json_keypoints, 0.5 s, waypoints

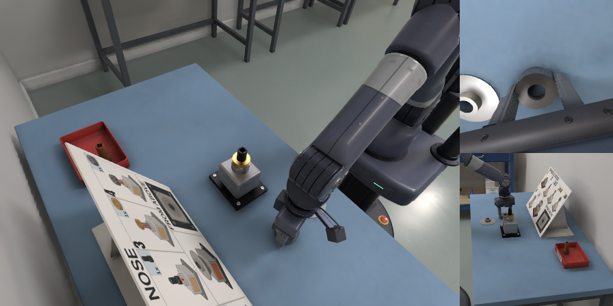R 537 40 16, 0 0 -100, 97 25 0, 54. Camera 837 156 612, -43 -48 -76, -78 62 6
{"arm": {"points": [536.6, 39.8, 135.8, 501.4, 30.6, 15.7, 572.5, 49.2, 15.9]}}

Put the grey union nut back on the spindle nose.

{"arm": {"points": [536.8, 22.7, 244.2, 508.9, 9.4, 124.1, 564.9, 35.8, 124.2]}}
